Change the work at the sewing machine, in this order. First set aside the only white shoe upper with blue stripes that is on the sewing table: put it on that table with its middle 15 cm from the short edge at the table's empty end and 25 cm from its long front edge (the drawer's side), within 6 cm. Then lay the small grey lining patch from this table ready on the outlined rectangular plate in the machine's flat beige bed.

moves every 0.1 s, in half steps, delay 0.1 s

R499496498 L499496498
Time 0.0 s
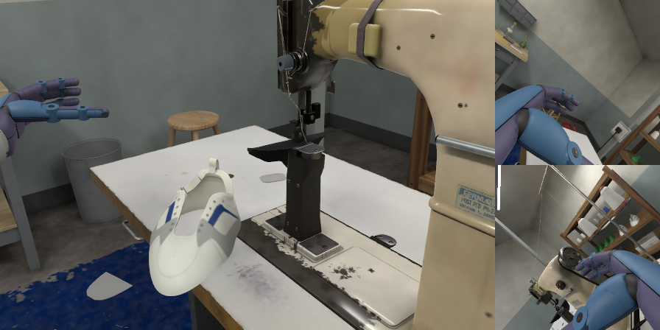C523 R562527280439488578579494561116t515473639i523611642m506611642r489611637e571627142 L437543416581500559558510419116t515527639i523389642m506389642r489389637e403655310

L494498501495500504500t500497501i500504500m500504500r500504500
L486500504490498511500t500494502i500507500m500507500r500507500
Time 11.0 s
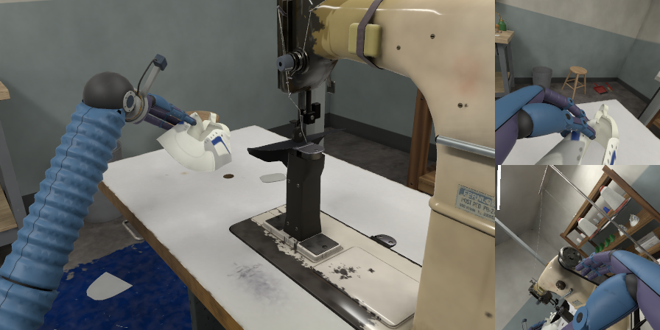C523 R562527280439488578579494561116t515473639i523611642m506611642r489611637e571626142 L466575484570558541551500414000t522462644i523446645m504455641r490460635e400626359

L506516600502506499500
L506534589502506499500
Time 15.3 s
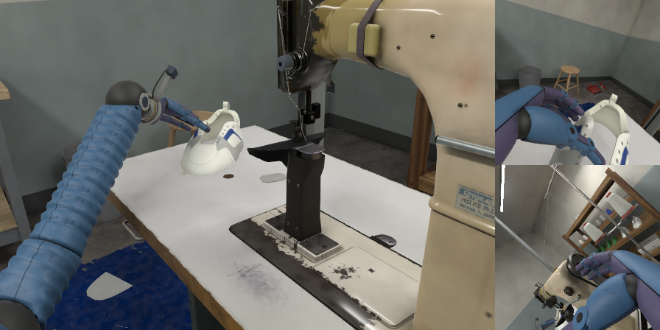C523 R561516280439488578579493561116t515473639i523611642m506611642r489611637e571618142 L468583510573557537545500411068t515500643i523417642m506417643r489417637e409614365

R499454498e496454500 L502454499e520456496
R501460497e494456496 L499458498e517456495
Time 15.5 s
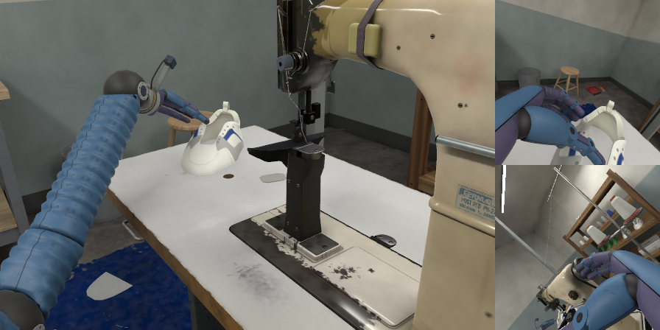C523 R561511280439488578579493561116t515473639i523611642m506611642r489611637e571613142 L468578510573557537545500411068t515500643i523417642m506417643r489416637e411609365

R501460497e494456496 L498456496e515456496
R498458496e495456498 L498454496e515456496
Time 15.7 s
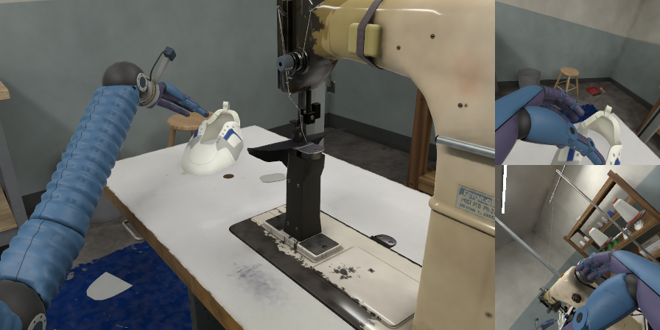C523 R562507280439488578579493561116t515473639i523611642m506611642r489611637e570608142 L468574510573557537545500411068t515500643i523417642m506417643r489416637e413604364

R498458496e496456500 L501456497e515456496
R501460497e495458498 L501458497e515456496
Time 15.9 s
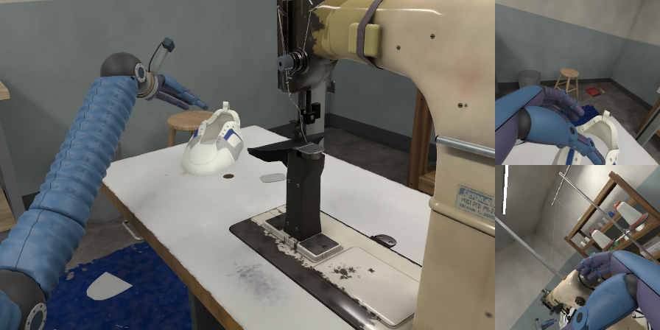C523 R561503280439488578579493561116t515473639i523611642m506611642r489611637e570603141 L468570510573557537545500411068t515500643i523417642m506417643r489416637e414600364

R501458497e496456500 L499456498e515456496
R499458498e496456500 L499456498e515456496
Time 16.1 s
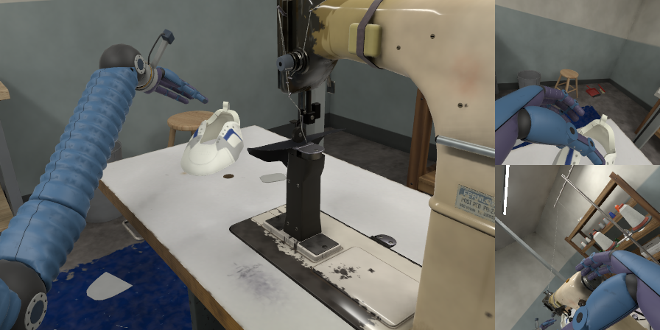C523 R562499280439488578579493561116t515473639i523611642m506611642r489611637e569599141 L468566510573557537545500411068t515500643i523417642m506417643r489416637e416595363

R499460498e495458498 L499460498e517456495
R501462497e492458497 L498462496e519456494
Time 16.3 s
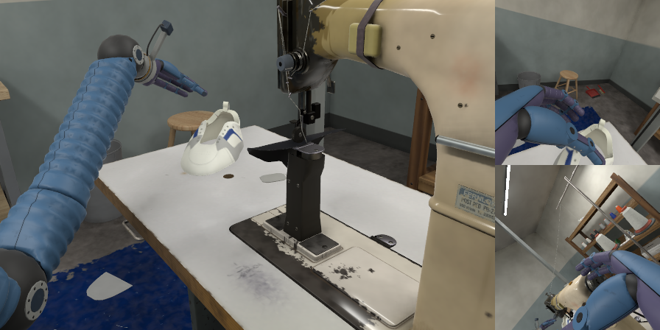C523 R562495280439488578579493561116t515473639i523611642m506611642r489611637e569594141 L468562510573557537545500411068t515500643i523417642m506417643r489416637e417591363

R500466496e488460492 L498466496e518458492
R500478496e491470493 L499476498e518468492
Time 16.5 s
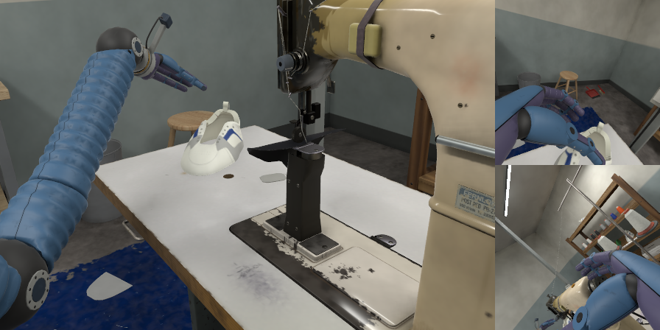C523 R562491280439488578579493561116t515473639i523611642m506611642r489611637e568590140 L468558510573557537545500411068t515500643i523417642m506417643r489416637e419586362

L501490497e515486496
R499500498498500501500 L503498497498500501500e511498500
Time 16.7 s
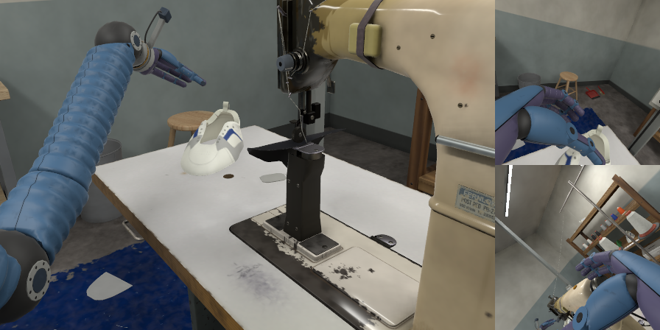C523 R562489280439488578579493561116t515473639i523611642m506611642r489611637e567586139 L468557510573557537545500411068t515500643i523417642m506417643r489416637e421583361

L501496497
hold
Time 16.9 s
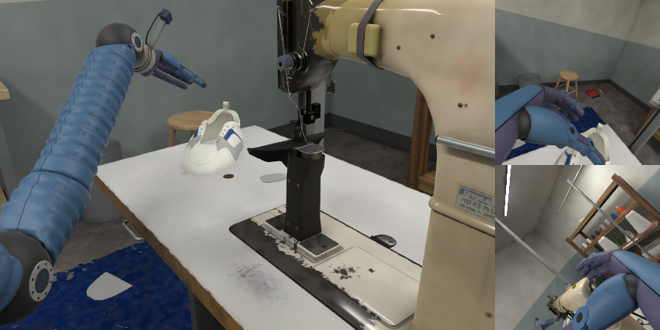C523 R562490280439488578579494561116t515473639i523611642m506611642r489611637e567586138 L469557510573557537545500411068t515500643i523417642m506417643r489416637e422583361

L497490497
hold
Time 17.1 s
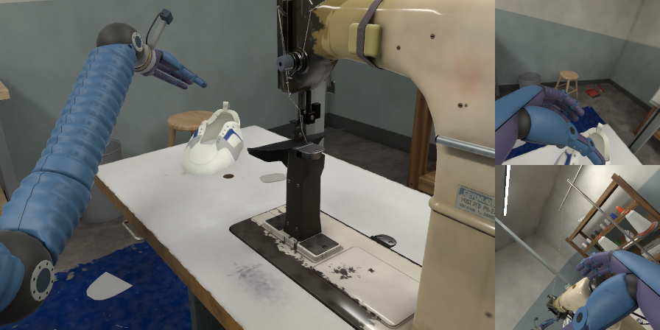C523 R562490280439488578579494561116t515473639i523611642m506611642r489611637e567586139 L468557510573557537545499411068t515500643i523417642m506417643r489416637e422583361

Lt500502500i500498500m500502499
Lt500509500i498490501m499518491r500512497
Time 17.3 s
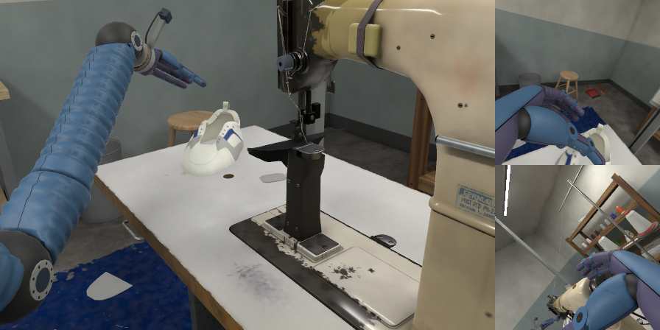C523 R562490280439488578579494561116t515473639i523611642m506611642r489611637e567586139 L468557510573557537545500411068t515500643i523417642m506417643r489416637e421583361

R501496497 L501494497t500519498i495480501m499538472r500538480
Lt500522497i493477500m500540454r501546458
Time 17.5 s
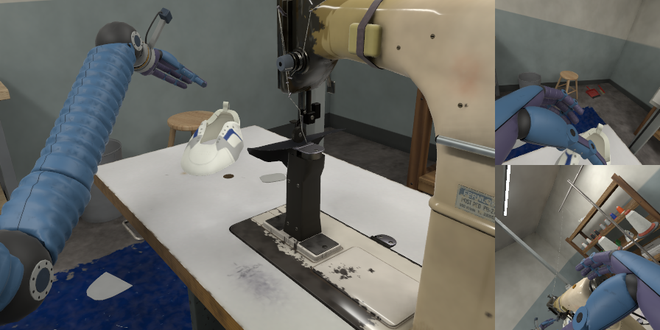C523 R562490280439488578579494561116t515473639i523611642m506611642r489611637e567586139 L468557510573557537545500411070t515505643i522410643m505431636r489425635e421583361

Lt500520495i494483499m501526456r502535447
Lt500510497i497492499r502514458
